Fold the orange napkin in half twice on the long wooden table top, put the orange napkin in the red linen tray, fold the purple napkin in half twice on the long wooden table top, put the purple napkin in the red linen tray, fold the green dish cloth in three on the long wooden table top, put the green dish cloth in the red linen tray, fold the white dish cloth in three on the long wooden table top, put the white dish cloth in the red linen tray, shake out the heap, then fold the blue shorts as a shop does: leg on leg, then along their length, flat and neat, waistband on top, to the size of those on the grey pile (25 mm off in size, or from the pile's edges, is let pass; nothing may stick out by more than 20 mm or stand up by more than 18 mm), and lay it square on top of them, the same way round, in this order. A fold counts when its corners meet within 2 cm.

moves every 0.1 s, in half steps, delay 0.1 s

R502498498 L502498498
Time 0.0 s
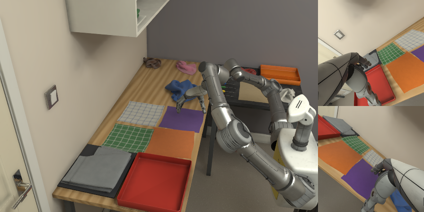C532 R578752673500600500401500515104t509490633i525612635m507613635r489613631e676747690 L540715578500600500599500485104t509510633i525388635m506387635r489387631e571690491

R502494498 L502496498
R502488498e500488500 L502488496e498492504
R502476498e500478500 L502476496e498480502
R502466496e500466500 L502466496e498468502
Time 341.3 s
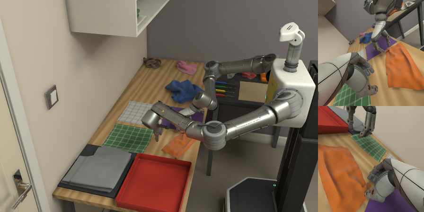C532 R536794646502600499401502514032t515527635i525575635m506575635r489575631e590734728 L499778609502600509482509402039t514477634i525422635m506422635r489421631e562719533

R490530504
R490524502
R494516502
R498508500
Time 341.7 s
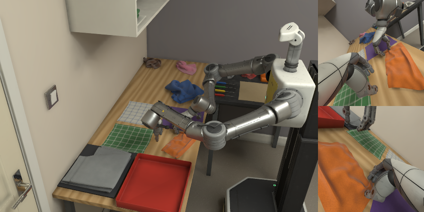C532 R534799646503600499401503516032t514526635i525574635m506574635r489575631e590736726 L499778609502600509482509402039t514477634i525422635m506422635r489421631e562719533

hold
Rt500501499
hold
Rt501505500i500500501m500499501r500499500
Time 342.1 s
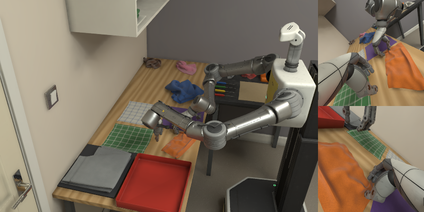C532 R534799646502600499401503516032t514526634i525573635m506574635r489575631e590737726 L499778609502600509482509402039t514477634i525422635m506422635r489421631e562720533

Ri500497500m500496500r500495500
Ri500497500
Rt501506500i500495500m500495500r500495500
Rm500496500r500495500
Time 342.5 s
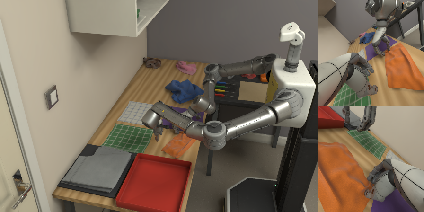C532 R534799646503600499401503516026t515528635i525570635m506570635r489570631e590736726 L499778609502600509482509402039t514477634i525422635m506422635r489421631e562720533

R502508502t501506499i500496500m500496500r500495500
Rt500501499i500495500m500495500r500495500
Ri500495500m500495500r500495500
Ri500495500m500495500r500495500
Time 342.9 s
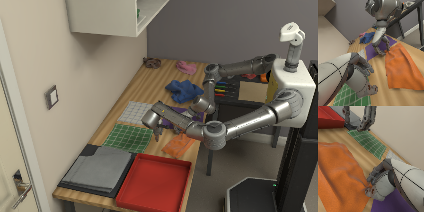C532 R533799646502600499401502516018t515530634i525566635m506564635r489564631e590737726 L499778609502600509482509402039t514477634i525422635m506422635r489421631e562720533

Ri500495500m500495500r500495500
Ri500494500m500495500r500495500
Ri500493499m500495500r500495500
Ri500492499m500495500r500495500
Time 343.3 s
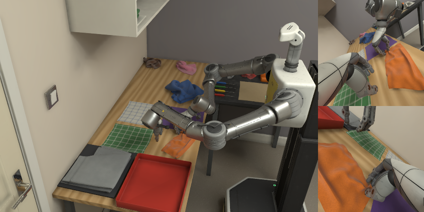C532 R533798646501600499401501516014t515530634i525562636m506558635r489557631e590737726 L499778609502600509482509402039t514477634i525422635m506422635r489421631e562719533

Ri500492499m500495500r500495500
Ri500494500m500495500r500495500
Ri500494499m500496500
Rt501507499i499496498m500498499
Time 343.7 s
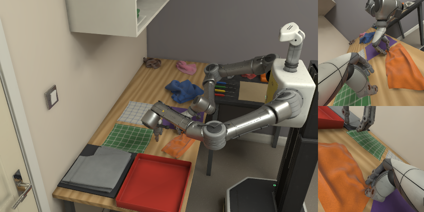C532 R533799646502600499401502516007t515530634i526555636m506552636r489552631e590737726 L499778609502600509482509402039t514477634i525422635m506422635r489421631e562719533

Rt502518496i497490496m500496498
Rt503527491i496487494m500494496
Rt503527490i497487494m500493496
Rt503527490i497487494m499492496
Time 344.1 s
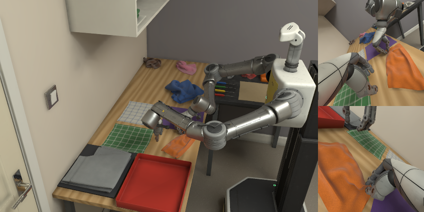C532 R534799646502600499401503516000t516536633i522551634m507551635r489551631e590737726 L499778609502600509482509402039t514477634i525422635m506422635r489421631e562720533

Rt503526490i499486493
Rt503527490i500485493m499492496
Rt503527490
Rt503527490
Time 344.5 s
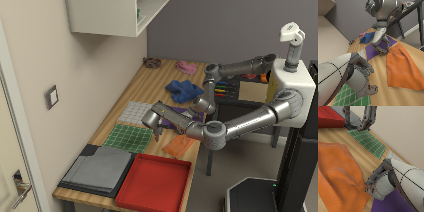C532 R534799646503600499401503516000t516537633i524551634m507551635r489551631e590737726 L499778609502600509482509402039t514477634i525422635m506422635r489421631e562720533

Rt503527490
Rt503527489i496486493
Rt503527489
Rt503527489i496485493
Rt503527489
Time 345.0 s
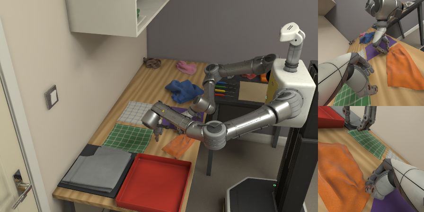C532 R534799646503600499401503516000t516537634i524551635m507551635r489551631e590737726 L499778609502600509482509402039t514477634i525422635m506422635r489421631e562720533

Rt503527489
Rt503528489
Rt503528489
Rt503528489
Rt503528489
Rt503528489
Rt503528489
R502506502t503528489
R502500502t503528489
R502492502t503528489
R500480500t503528489
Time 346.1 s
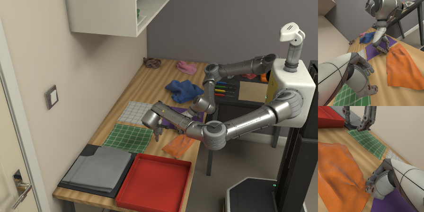C532 R534798646503600499401503516000t516537634i524551635m507552635r489551631e590736726 L499778609502600509482509402039t514477634i525422635m506422635r489421631e562720533

R498468498t503528489e490478498
R496462494500500502500t503528489
R494460492t503528489
R494464490500500502500t503528489
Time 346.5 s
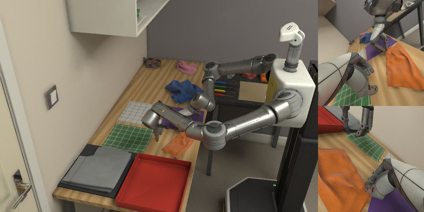C532 R533791645502600499401502516000t516537634i524551635m507552635r489551631e588732726 L499778609502600509482509402039t514477634i525422635m506422635r489421631e562719533

R492466490500500504500t503528489
R494474490t503528488
R496482492t503528488
R498490496t503528488
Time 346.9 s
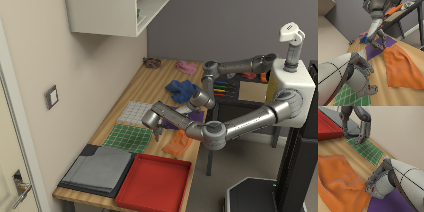C532 R531786643500600499401500516000t516537634i524551635m507552635r489551631e586730724 L499778609502600509482509402039t514477634i525422635m506422635r489421631e562719533

Rt503528488
Rt503528488
Rt503528488
R504496500t503528488
R506492500t503528488
R510486498t503528488
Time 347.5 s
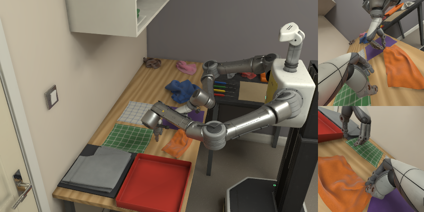C532 R531785643500600499401500516000t516538634i524551635m507552635r489551631e586729724 L499778609502600509482509402039t514477634i525422635m506422635r489421631e562719533

R518480496t503528488
R524474494t503528488
R528472494t503528488e494484498
R532472492t503528488
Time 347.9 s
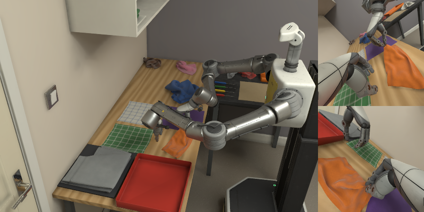C532 R535780641500600499401500516000t516538634i524551635m507552635r489551631e586727724 L499778609502600509482509402039t514477634i525422635m506422635r489421631e562720533

R534474490502500500500t503528488
R536478490t503528488
R536482490t503528488
R534486492t503528488
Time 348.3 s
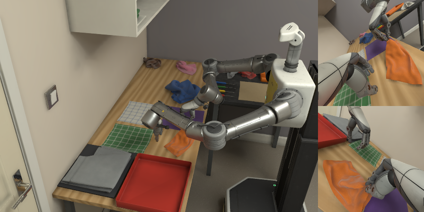C532 R542776639499600500401500516000t516538634i524551635m507552635r489551631e585726723 L499778609502600509482509402039t514477634i525422635m506422635r489421631e562720533

R528488494t503528488
R520492496t503528488
R512496498t503528488
Rt503528488
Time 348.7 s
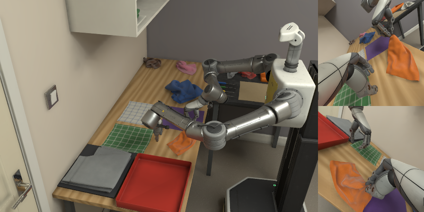C532 R546774638500600500401500516000t516538634i524551635m507552635r489551631e585726723 L499778609502600509482509402039t514477634i525422635m506422635r489421631e562720533

R502498500t503528488
Rt503528488
Rt503528488
Rt503528488
Rt503528488
R496490500500498502500t503528488 L504494492502498500500
R488478498500494502500t503528488 L504488480504494500500
R480466494500492504500t503528488e494472504 L506482468508490500500
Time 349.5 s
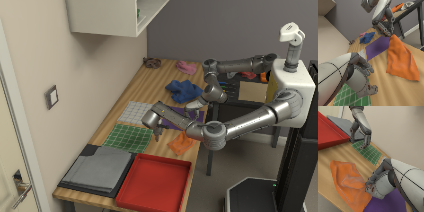C532 R545773638499600500401499515000t516538634i524551635m507552635r489551631e584725723 L499778608502599510483510402039t514477634i525422635m506422635r489421631e563719531

R474458494500492504500t503528488e492466502 L508480460510488500500
R470450494500490506500t503528488e494466506 L508480456512486500500
R468444496500488506500t503528488e494462504 L508480458514484500500
R468438498500486508500t503528488e496458508 L508484468516482498500
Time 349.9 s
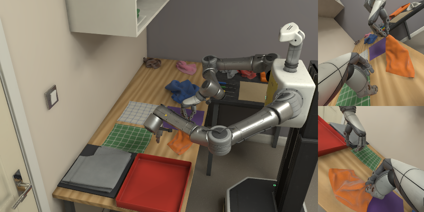C532 R539764636496600500400496508000t516538634i524551635m507552635r489551631e582717723 L499774599501598518493518402039t514477634i525422635m506422635r489421631e569719519

R470438500500486508500t503528488 L508488478516484498500
R472440504498490508500t503528488 L508494488518490500500
R474438508498492506500t503528488 L506496496520496500500
R476438508500492506500t503528488 L506500500522498500500
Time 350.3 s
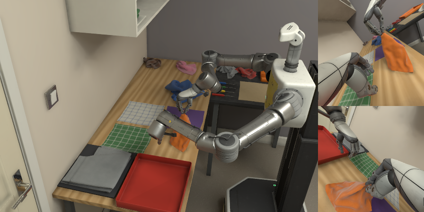C532 R532751636491600499400491499000t516538634i524551635m507552635r489551631e582709725 L501772595499595530502530405039t514477634i525422635m506422635r489421631e574723513

R476436508500492508500t503528488 L506500500524500500500
R478436510498494508500t503528488 L508502500524500500500
R482436512498494506500t503528488e502462512 L508500502522500500500
R484440514500494506500t503528488 L506500506520500500500
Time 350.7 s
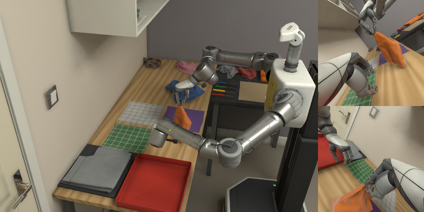C532 R526738638486599499401486494000t516538634i524551635m507552635r489551631e583702727 L501772596499589546503546411039t514477634i525422635m506422635r489421631e577730512

R486446514500494506500t503528488 L504500508518500502500
R490458512498496504500t503528488 L504500508514500502500e500520510
R494468508498498504500t503528488 L504498508510500500500e498512510
R498482506t503528488 L504498504506500500500e496508508
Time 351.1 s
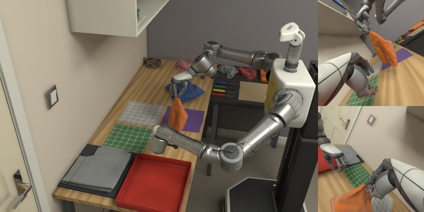C532 R523728640483599498402483490000t516538634i524551635m507552635r489551631e584697729 L502772597499583556502556417039t514477634i525422635m506422635r489421631e578734512

Rt503528489
Rt503528489 L502498500
Rt503528488
Rt503528488
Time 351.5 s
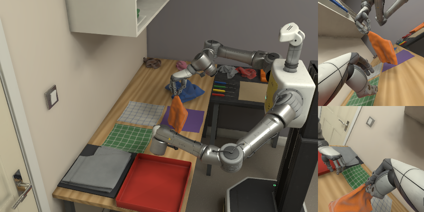C532 R523727641482598498402482490000t516538634i524551635m507552635r489551631e584696729 L502772598499582558502558418039t514477634i525422635m506422635r489421631e578734512

Rt503528488
Rt503528488
R504500502t503528488 L504498504
Rt503528488
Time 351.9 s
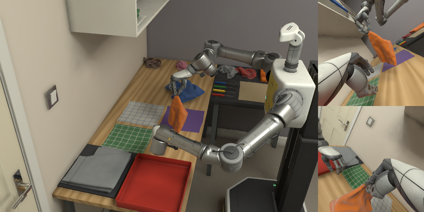C532 R523727641482598498402482490000t516538634i524551635m507552635r489551631e584696729 L502772598499582558502558418039t514477634i525422635m506422635r489421631e578734512

R504498502t503528488
Rt503528488
Rt503528488
Rt503528488
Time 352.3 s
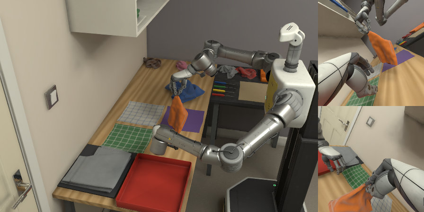C532 R523727641482598498402482490000t516538634i524551635m507552635r489551631e584696729 L502772598499582558502558418039t514477634i525422635m506422635r489421631e578734512

Rt503528488
Rt503528488
R502498502500496500500t503528488 L502494496498498500500
R500496500502492498500t503528488 L502490488496496500500
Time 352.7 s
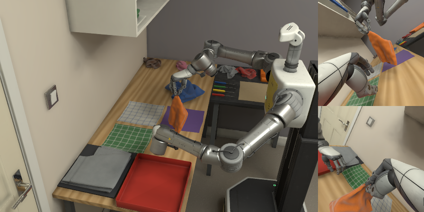C532 R523727641482598498402482490000t516538634i524551635m507552635r489551631e584696729 L502772598499582557502557418039t514477634i525422635m506422635r489421631e578734512

R498494494502488498500t503528488 L504484478494492498500
R498494490500482498500t503528488 L506480468492490498500
R496494486500478498500t503528488 L506476460490486498500
R492494484500476496500t503528488 L506474456488484498500
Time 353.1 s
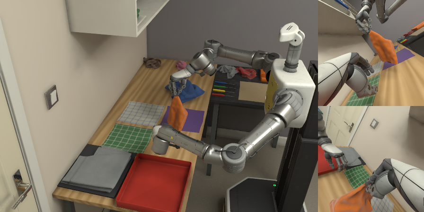C532 R522726639485599497404484479000t516538634i524551635m507552635r489551631e584696729 L502769592496585553508553416039t514477634i525422635m506422635r489421631e582729505

R490494480500474496500t503528488 L508474454488484498500
R488496478502472496500t503528488 L510474452488484498500e522456464
R488496476502472496500t503528488 L512476452488484498500e522454466
R488496474500474498500t503528488 L514476454488484498500e524456468
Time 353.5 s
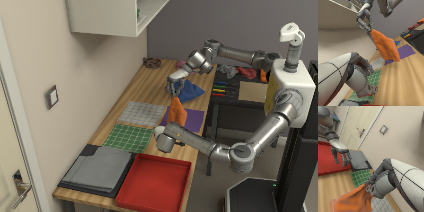C532 R519726634489599496409488460000t516538634i524551635m507552635r489551631e583695727 L503764581492589545520545413039t514477634i525422635m506422635r489421631e587719496

R486496472500474498500t503528488 L514478454488484498500e526456470
R486496470500472496500t503528488 L514478454488484498500
R486498468500472496500t503527488 L516480454488486498500
R484498466500474498500t503527488 L516484454490486496500
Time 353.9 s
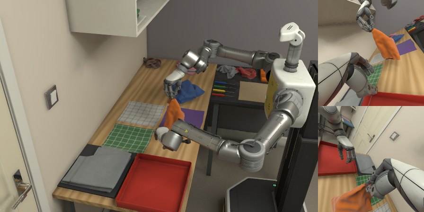C532 R516726627493600495419491443000t516538634i524551635m507552635r489551631e581694722 L505761571488593535531537412039t514477634i525422635m506422635r489421631e594710489

R484498462500474500500t503527488 L516484454492488496500
R482500460500474500500t503528489e484492456 L518484454494490498500
R482502456500472500500t503528489e484494452 L522484454494490498500
R480500452500472500500t503528489 L526486454496490498500
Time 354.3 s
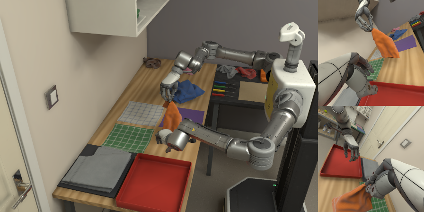C532 R512726619495600495431493428000t516538634i524551635m507552635r489551631e577692713 L508758560487595529539532414039t514477634i525422635m506422635r489421631e601703484

R478500450502474500500t503527488 L526486454496490498500
R478504448502474500500t503527488 L528488454496490498500
R478504448500474500500t503527488 L528490456494490498500
R480502450500476500500t503527489 L526490462496492498500
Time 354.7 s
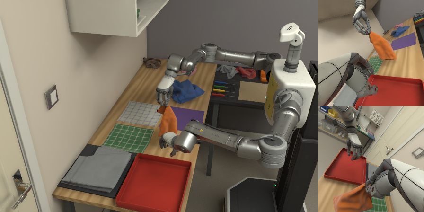C532 R506727607497600495448494415000t516538634i524551635m507552635r489551631e574693699 L514756550487596525546529416039t514477634i525422635m506422635r489421631e610697480

R482502460500482502500t503527489 L522490468496494498500
R488502470500486502500t503527489 L518494476496496498500
R494500482500492502500t503527489 L512496488498498498500
Rt503527489
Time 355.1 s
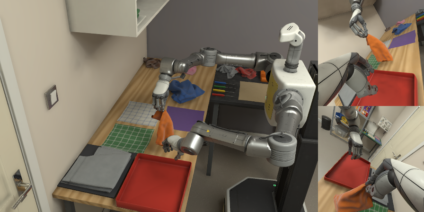C532 R502728599498600495459494409000t516538634i524551635m507552635r489551631e572693688 L517755543487597522550526417039t514477634i525422635m506422635r489421631e614693478

Rt503527489
Rt503527489
Rt503527489
Rt503527489
